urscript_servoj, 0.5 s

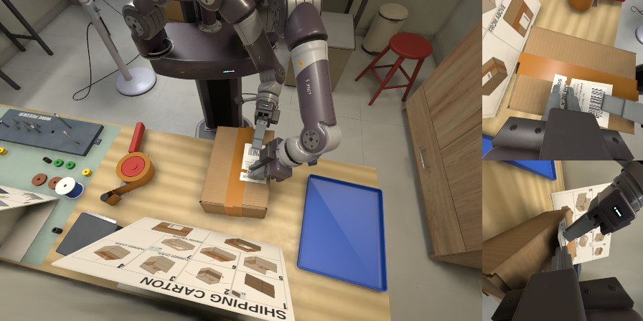R joints -63 44 27 77 93 -66 -127, 462 154 131, 89 -25 -37, 37 -7 93, 0. L joints 9 37 37 49 -145 -71 59, 546 142 123, -7 -56 -82, -99 12 0, 14. Torso joints 646. Base. Camera 813 103 680, -48 0 -88, 3 100 -1
servoj([-1.1009, 0.7611, 0.4715, 1.3401, 1.6224, -1.1487, -2.2222]) # right
rq_move(254) # right
servoj([0.1550, 0.6538, 0.6405, 0.8466, -2.5273, -1.2476, 1.0251]) # left
rq_move(216) # left
set_torso([0.646])
set_base([0.000, 0.000, 0.0000])

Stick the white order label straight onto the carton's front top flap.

servoj([-1.0996, 0.7547, 0.4679, 1.3430, 1.6253, -1.1477, -2.2314]) # right
rq_move(199) # right
servoj([0.1550, 0.6599, 0.6420, 0.8453, -2.5292, -1.2432, 1.0242]) # left
set_base([0.000, 0.000, 0.0001])
